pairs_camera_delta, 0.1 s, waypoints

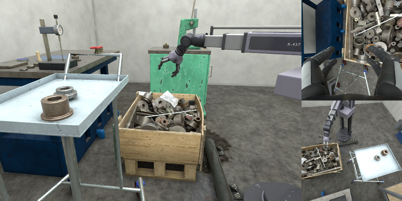R 106 -199 1274, -43 59 68, 87 48 13, 83, tips 18 -50 147, 18 49 147, -18 49 147, -18 -49 147. Camera 868, -1 -93 -36

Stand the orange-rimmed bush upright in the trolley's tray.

position x=+0 y=+37 z=+14 rotation rx=+1.0 ry=-0.6 rz=+0.3 grip=-1 thumb thumb_x=+0 thumb_y=+0 thumb_z=+0 index index_x=+0 index_y=+0 index_z=+0 middle middle_x=+0 middle_y=+0 middle_z=+0 ring ring_x=+0 ring_y=+0 ring_z=+0
